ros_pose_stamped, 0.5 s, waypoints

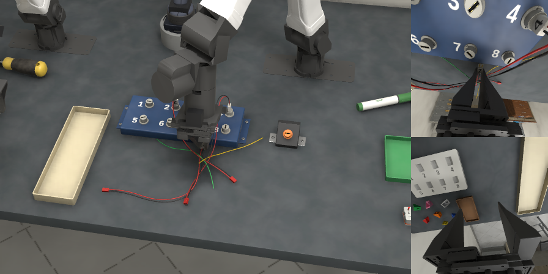R 396 -295 116, -1 0 -100, 1 100 0, 75. L 347 119 27, 30 0 -95, 2 100 1, 10. Camera 1236 325 1000, -67 -15 -72, -19 98 -3
right_pose: {position: {x: 0.3964, y: -0.2947, z: 0.1155}, orientation: {x: -0.006, y: -1.000, z: 0.002, w: 0.006}}
right_gripper: {position: 0.0750}
left_pose: {position: {x: 0.3473, y: 0.1189, z: 0.0267}, orientation: {x: 0.013, y: 0.989, z: 0.004, w: 0.150}}
left_gripper: {position: 0.0105}

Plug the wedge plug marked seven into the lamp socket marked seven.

right_pose: {position: {x: 0.3964, y: -0.2945, z: 0.1156}, orientation: {x: -0.006, y: -1.000, z: 0.002, w: 0.006}}
left_pose: {position: {x: 0.3431, y: 0.1067, z: 0.0272}, orientation: {x: 0.000, y: 0.960, z: 0.003, w: 0.280}}
left_gripper: {position: 0.0091}
